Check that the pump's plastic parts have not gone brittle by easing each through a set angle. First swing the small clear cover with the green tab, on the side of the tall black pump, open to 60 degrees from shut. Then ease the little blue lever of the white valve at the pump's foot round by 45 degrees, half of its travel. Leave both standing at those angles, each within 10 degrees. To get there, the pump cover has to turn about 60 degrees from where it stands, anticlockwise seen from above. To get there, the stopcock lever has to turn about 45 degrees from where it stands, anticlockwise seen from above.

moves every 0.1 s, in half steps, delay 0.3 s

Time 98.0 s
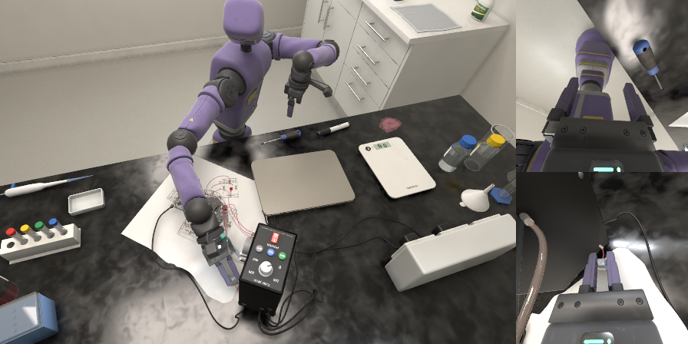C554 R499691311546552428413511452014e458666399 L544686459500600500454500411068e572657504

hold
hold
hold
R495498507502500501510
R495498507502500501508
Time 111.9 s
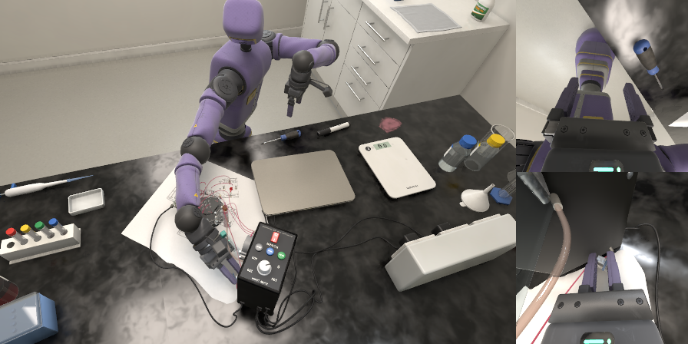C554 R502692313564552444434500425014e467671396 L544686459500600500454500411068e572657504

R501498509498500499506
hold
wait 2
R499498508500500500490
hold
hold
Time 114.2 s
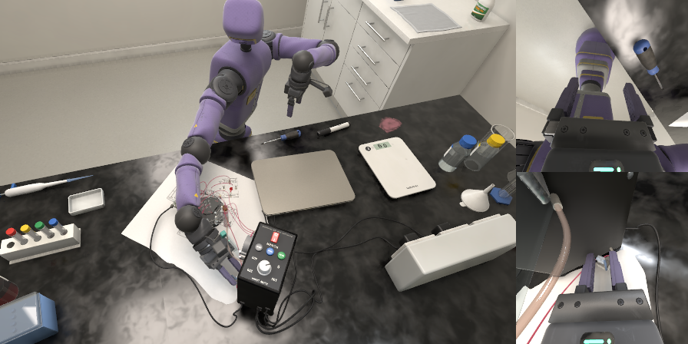C554 R502692313565551444434500425021e468671396 L544686459500600500454500411068e572657504

R487490521
R484492524501506498500
R485496520503508499500
R492500514
hold
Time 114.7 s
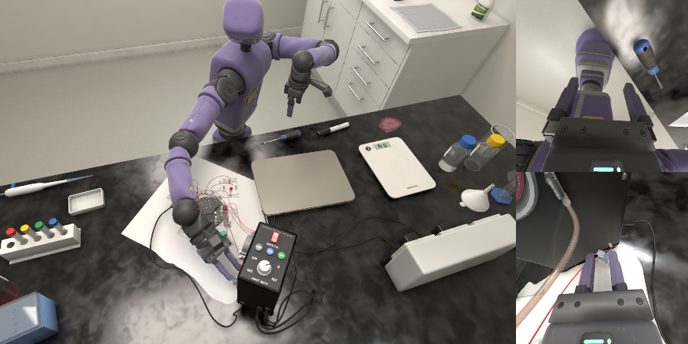C554 R499689315563551441432500427021e459668399 L544686459500600500454500411068e572657504

hold
hold
hold
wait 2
R498498506
hold
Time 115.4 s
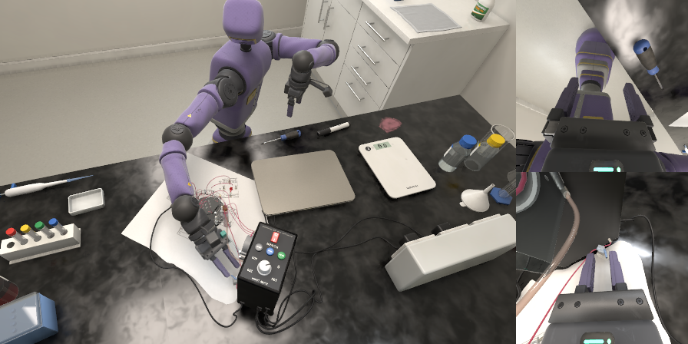C554 R498690317561552440430501429021e455663400 L544686459500600500454500411068e572657504

hold
R477496499498504499500
R455492488498508499500
R448488485497510501500
R451486488499512502500
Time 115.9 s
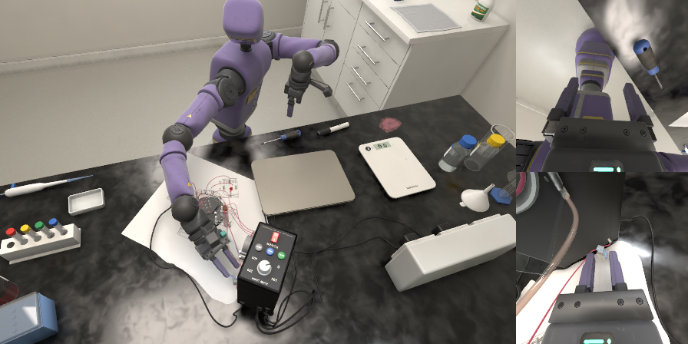C554 R497689316561552440429501429021e456664400 L544686459500600500454500411068e572657504

R457470500501512503500
R464452513501510503500
R469434524501510503500
R473424530502512501500
R474420531502512501500
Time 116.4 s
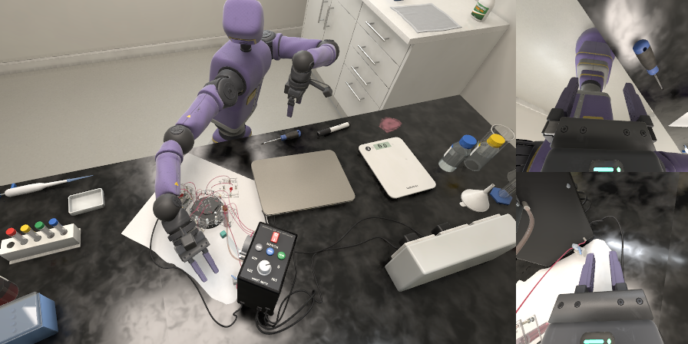C554 R485684312554552434423500437021e456664400 L544686459500600500454500411068e572657504

R475420529502510501500
R475420529504510502500
R476426527503510503500
R486454518
hold
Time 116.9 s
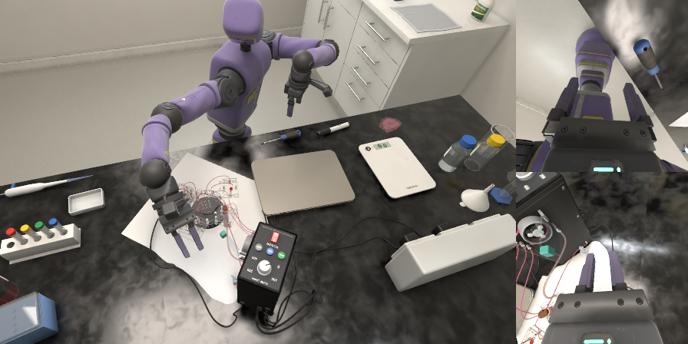C554 R477663319546555430416500446021e450650406 L544686459500600500454500411068e572657504

hold
hold
hold
hold
hold
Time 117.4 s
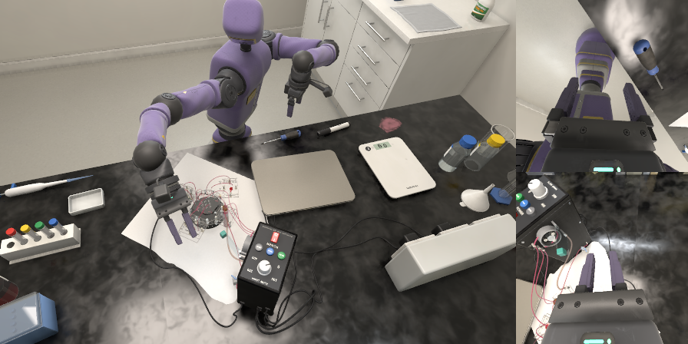C554 R475655321543556429414500448021e450645409 L544686459500600500454500411068e572657504

hold
hold
hold
hold
hold
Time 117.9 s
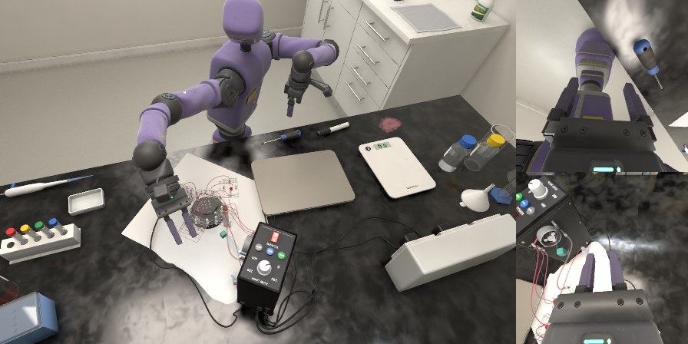C554 R475655321543556429414500448021e450645409 L544686459500600500454500411068e572657504

hold
hold
hold
hold
hold
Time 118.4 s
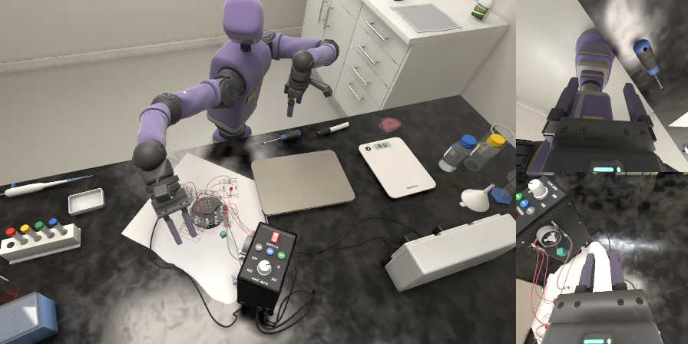C554 R475655321543556429414500448021e450645409 L544686459500600500454500411068e572657504

done
